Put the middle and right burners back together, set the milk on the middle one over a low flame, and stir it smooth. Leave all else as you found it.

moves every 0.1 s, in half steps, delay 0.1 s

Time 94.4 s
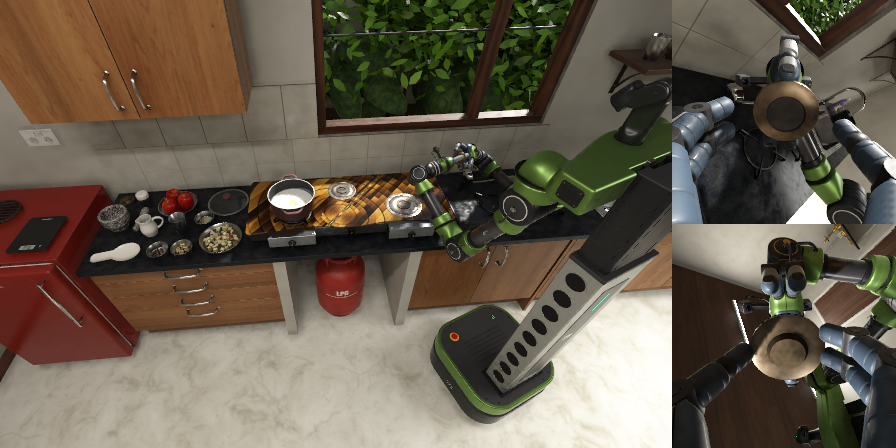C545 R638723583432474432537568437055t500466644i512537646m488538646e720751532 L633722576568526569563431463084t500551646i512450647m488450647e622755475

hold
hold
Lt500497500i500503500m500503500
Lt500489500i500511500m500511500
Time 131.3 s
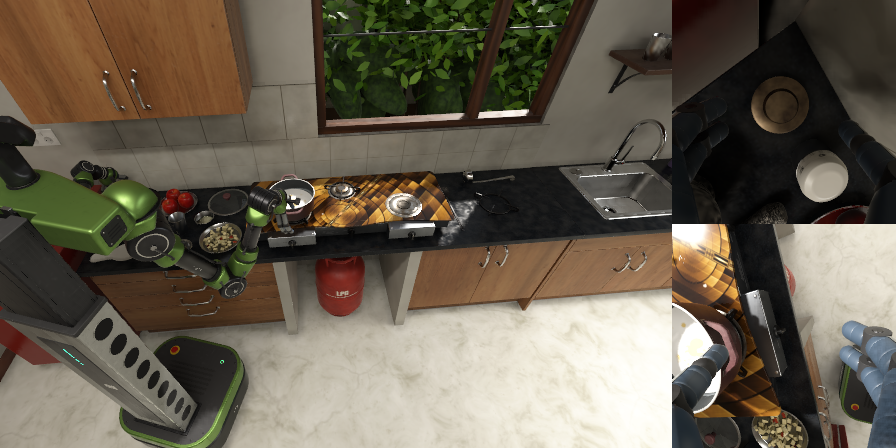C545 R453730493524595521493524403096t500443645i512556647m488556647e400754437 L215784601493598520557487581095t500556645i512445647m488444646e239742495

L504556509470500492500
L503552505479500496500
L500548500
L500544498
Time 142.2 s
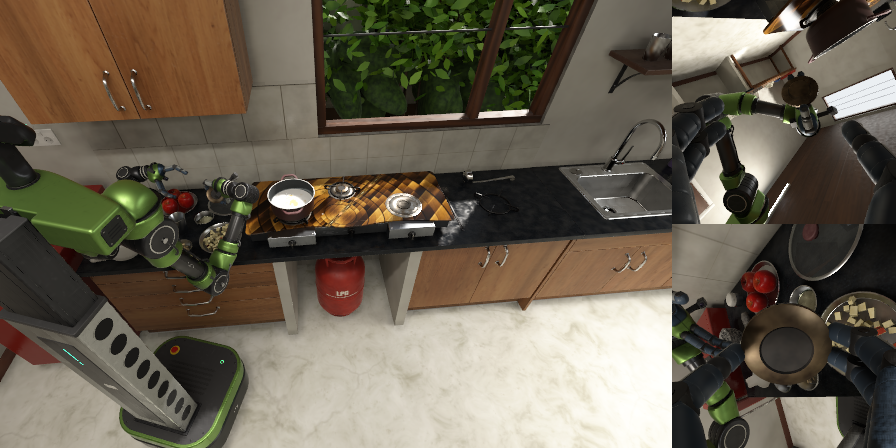C545 R369734533448571547573566481068t500459644i512544647m488543647e381758441 L321734551588528462547441566100t500559645i512442647m488442647e261755478

R492550469445532460500 L362526483540474557500
R492552469445530460500 L362526483538472558500
R490552469445530458500 L362528483535472560500
R490552471445530458500 L360528483533472561500
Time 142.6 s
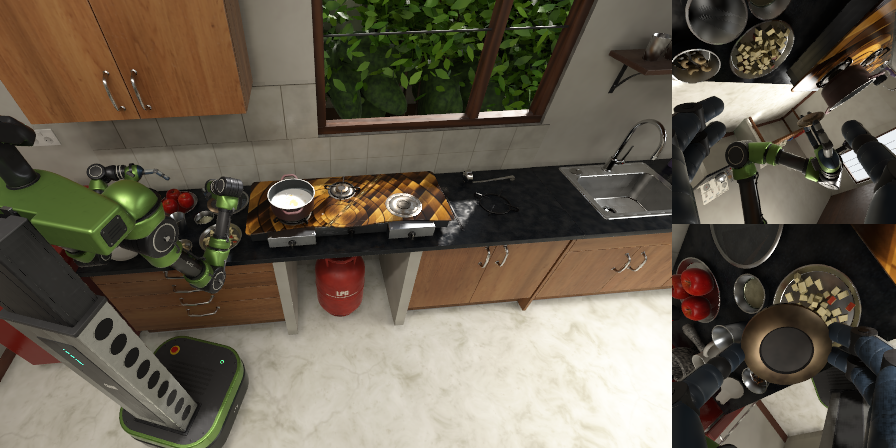C545 R368744528474592529579538451068t500459644i512544647m488543647e377758443 L298739549578561486556442560100t500559645i512442647m488442647e256757472

R491550473447530460500 L360528483529472563500
R494534479461522471500 L360528483525472564500
R497518486 L362528483524472567500
L362530483522474567500
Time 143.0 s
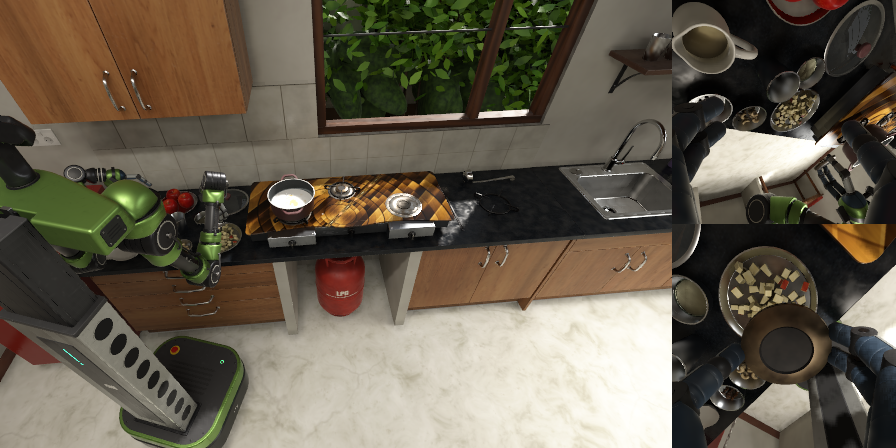C545 R367752523497600503574504433068t500459644i512544647m488543647e373756448 L275745547554584509564453561100t500559645i512442647m488442647e253759466

L362530485520476569500
L362532485518478570500
L371530487516478568500
L406522488510484551500
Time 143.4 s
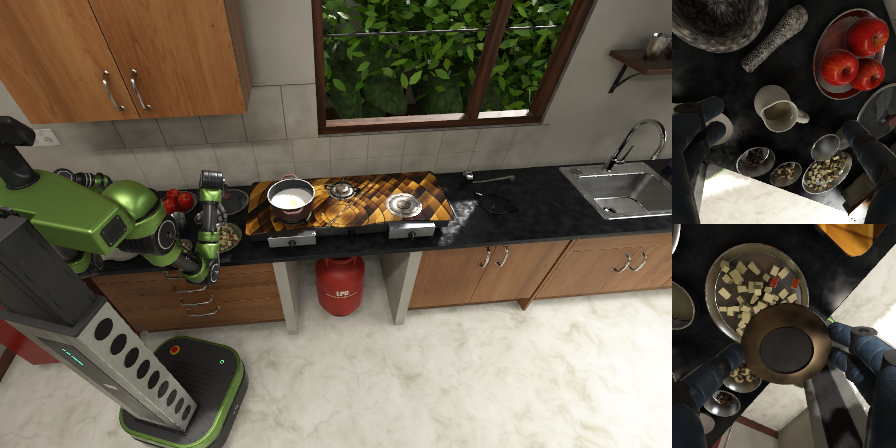C545 R368753523500600499573499431068t500459644i512544647m488543647e372756448 L252750545517595525569470566100t500559645i512442647m488442647e253760460

hold
hold
hold
hold
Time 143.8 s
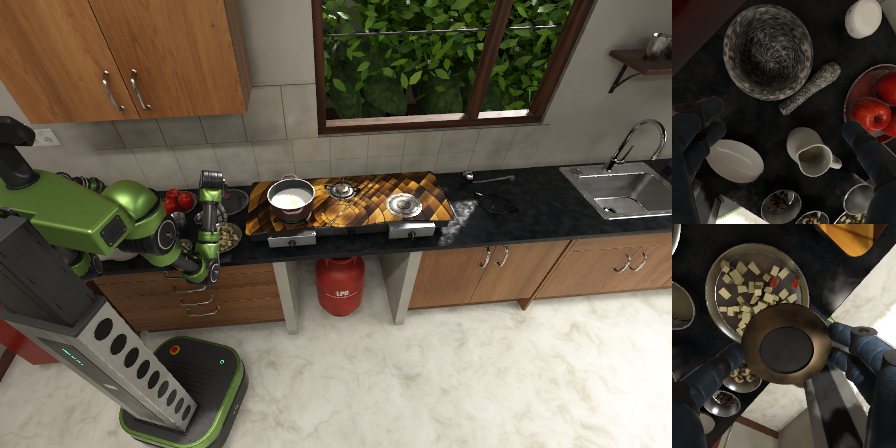C545 R368753523500600499573499431068t500459644i512544647m488543647e372756448 L239753544495596529569482570100t500559645i512442647m488442647e254761457

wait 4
L502500500
hold
hold
hold
L500498498
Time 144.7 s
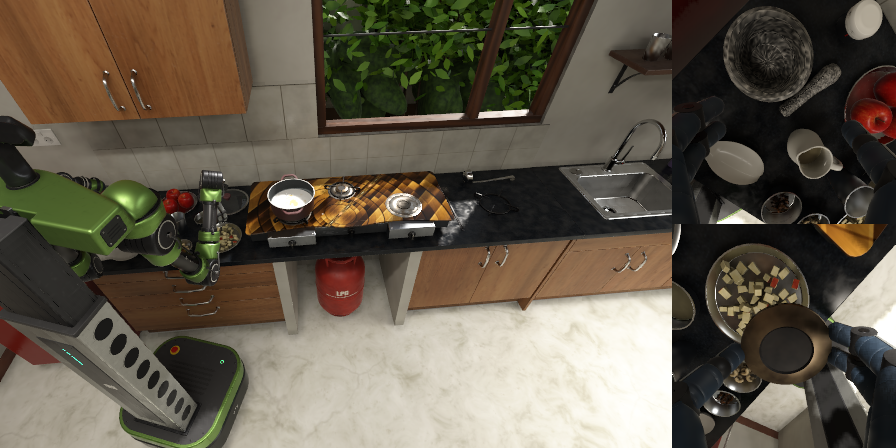C545 R368753523500600499573499431068t500459644i512544647m488543647e372756448 L240753544494595529569483570100t500559645i512442647m488442647e254761457

R500490498e500490502 L500490498e500490502
R500474498e500476502 L500474498e500476502
R500454498e501458504 L500454498e498460502
R502438498e502446508 L499438496e497448507
R501432496e502442508 L501432496e498444509
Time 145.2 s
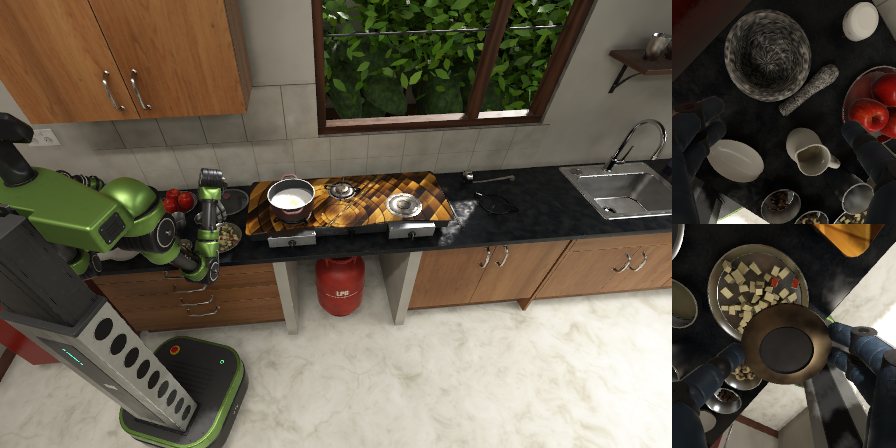C545 R367749523500600499573499431068t500459644i512544647m488543647e372751449 L240749545494595529569483570100t500559645i512442647m488442647e254756457

R501434496e502442508 L502434498e497444507
R502442498e500444502 L502442498e500444502
R500442498e500442502 L502442498e500444502
R500444498e500444500 L500444498e500444500
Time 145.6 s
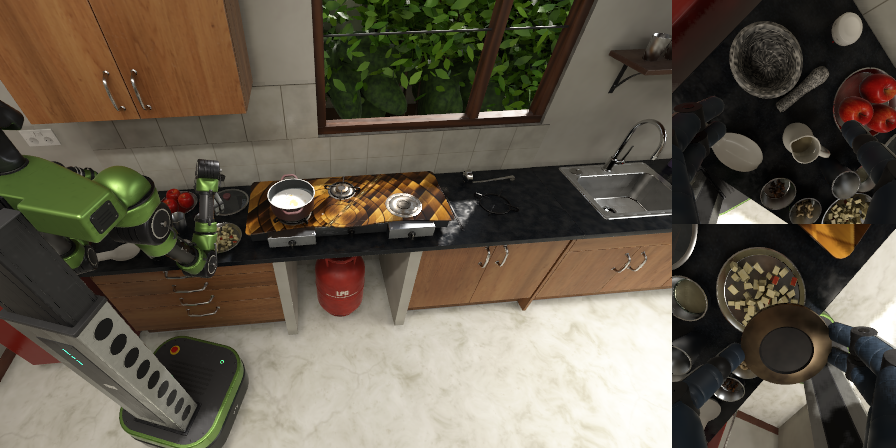C545 R368740523500600500573499431068t500459644i512544647m488543647e372744449 L240740544494595529569483570100t500559645i512442647m488442647e254749458

R500448498e499446496 L500450498e501444496
R502462498e498454492 L500462498e504452491
hold
hold
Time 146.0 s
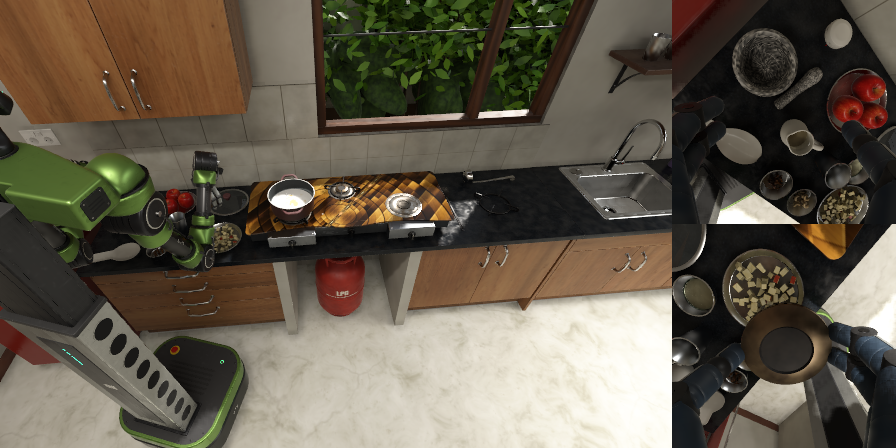C545 R367732523500600499573499431068t500459644i512544647m488543647e372735449 L239732545494596529569483570100t500559645i512442647m488442647e254740457

L502496498
R500496498
hold
hold
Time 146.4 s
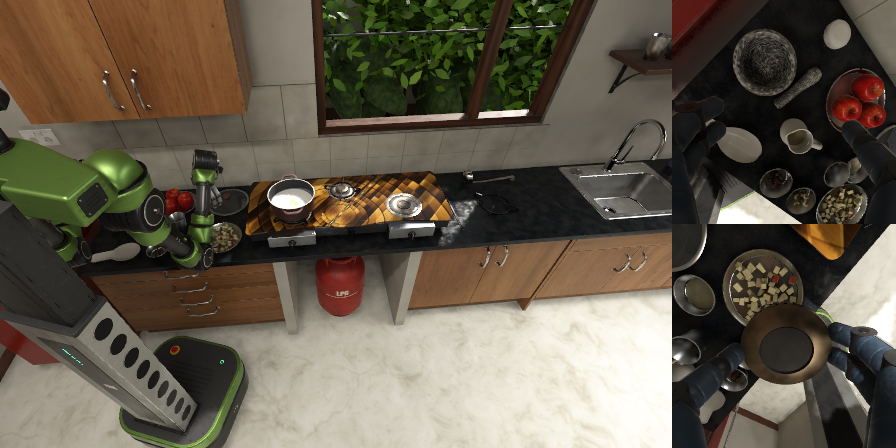C545 R368731523500600499573499431068t500459644i512544647m488543647e372734448 L240731544494596529569483570100t500559645i512442647m488442647e254738457

hold
B501497501
B502492502
B502486502
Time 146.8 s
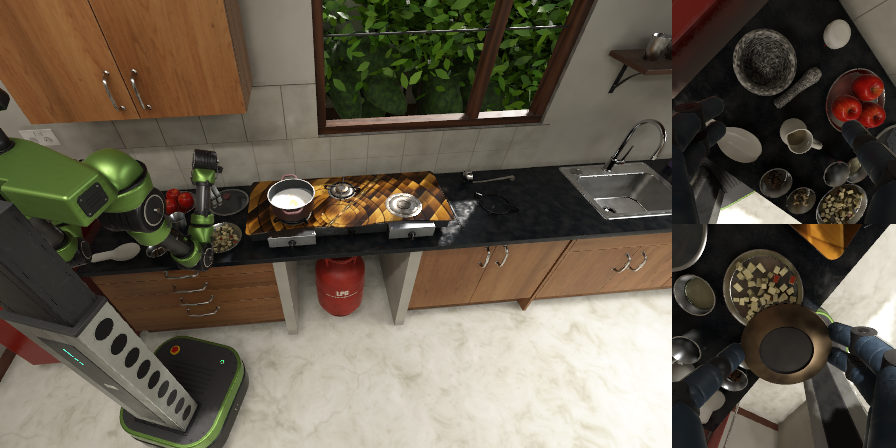C545 R368731523501600499573499432068t500459644i512544647m488543647e373734448 L240731544494596529569483570100t500559645i512442647m488442647e256738456

B503482503
B505477504
B506473505
B506468506
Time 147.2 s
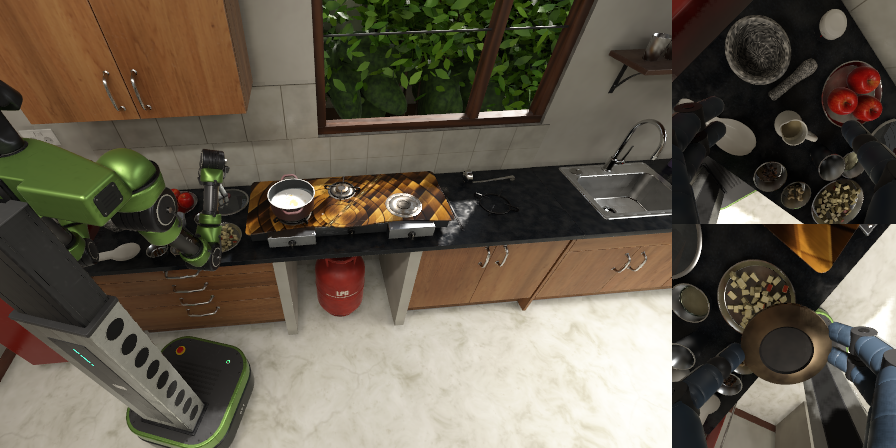C545 R376731523500600499574499432068t500459644i512544647m488543647e380734449 L248731543494595529569483571100t500559645i512442647m488442647e262738456

B507464507
B508460508
B508457508
B509453509
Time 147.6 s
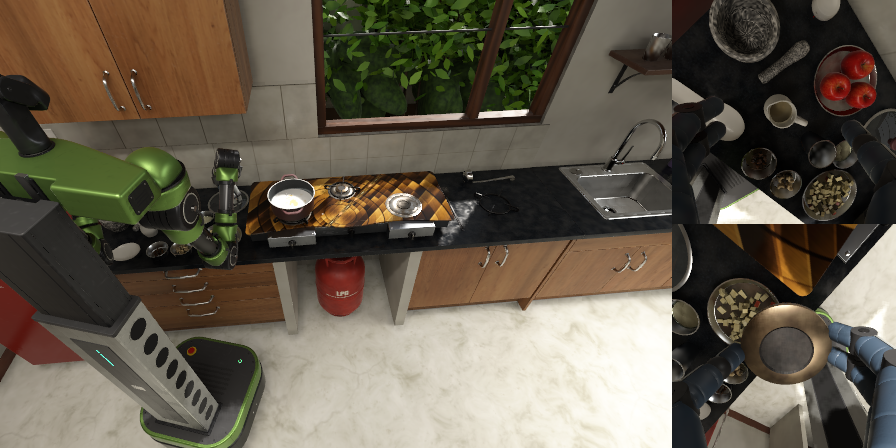C545 R392731524500600499575499434068t500459644i512544647m488543647e399734450 L263731541493596529567483572100t500559645i512442647m488442647e281738454

B510449510
L502498498 B511446510
B511443511
B512440512
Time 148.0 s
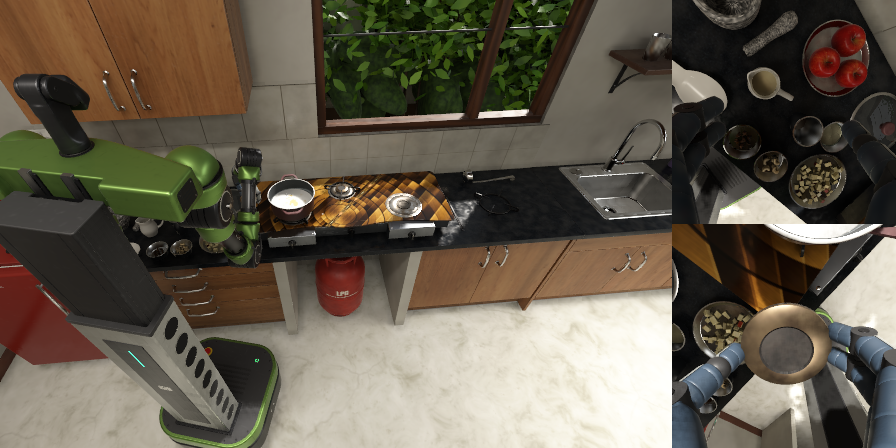C545 R409731525500600499577499436068t500459644i512544647m488543647e416734451 L280731539492596529565483574100t500559645i512442647m488442647e297738452

B513437512
B513435512
B514433513
B514431513
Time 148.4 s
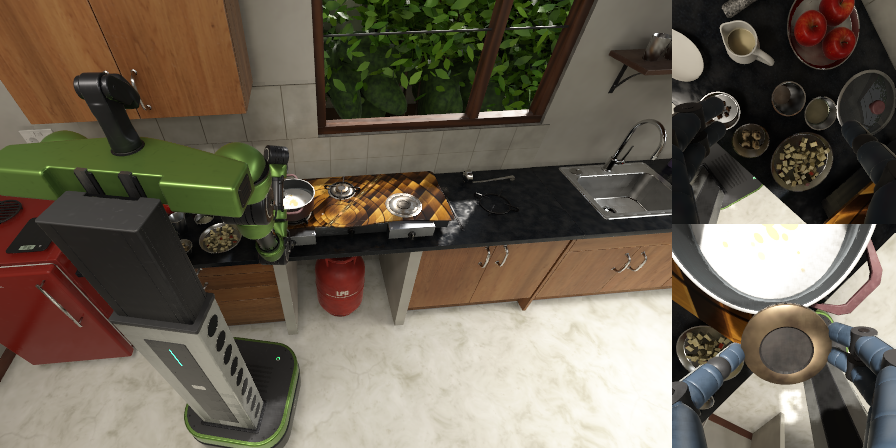C545 R433731528500600499579499439068t500459644i512544647m488543647e442734454 L303731537491596528562483577100t500559645i512442647m488442647e323738451

B514430513
B514429513
B515427514
B515426514
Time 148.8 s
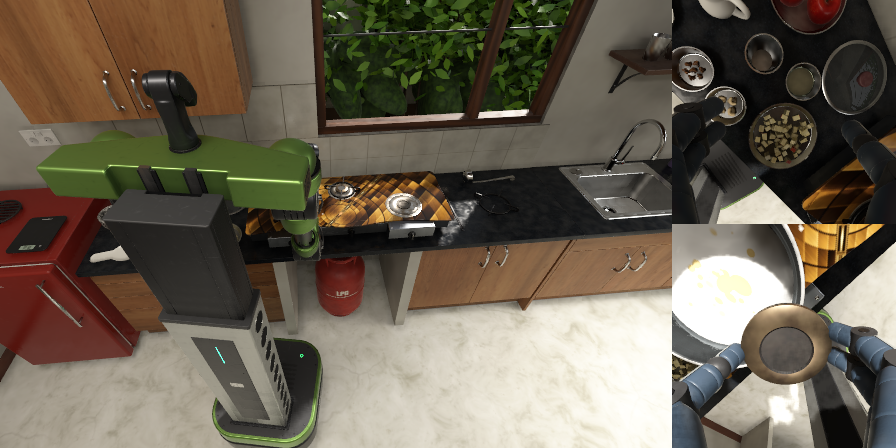C545 R463731532500600499582499443068t500459644i512544647m488543647e479734459 L333731535490595528558483579100t500559645i512442647m488442647e361738450

B515427514
B515427514
B515427514
B515427514
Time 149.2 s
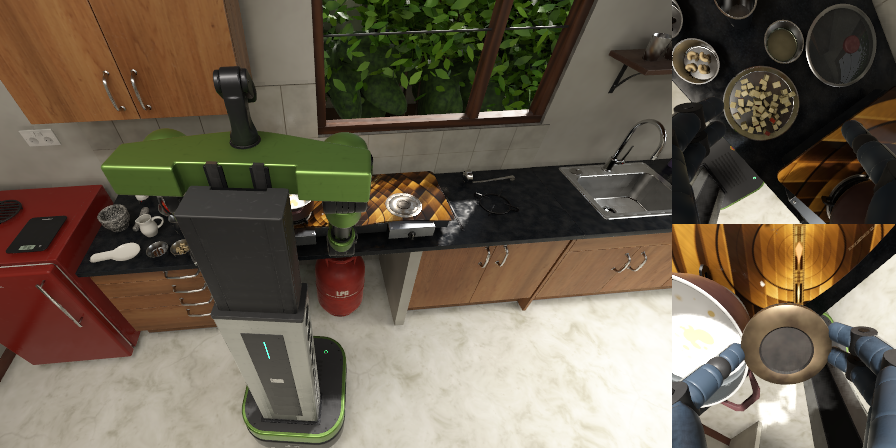C545 R487731537500600499584499446068t500459644i512544647m488543647e501734464 L357731535489595528555483582100t500559645i512442647m488442647e384738451

B514428514
B514430513
B514432513
B514433513
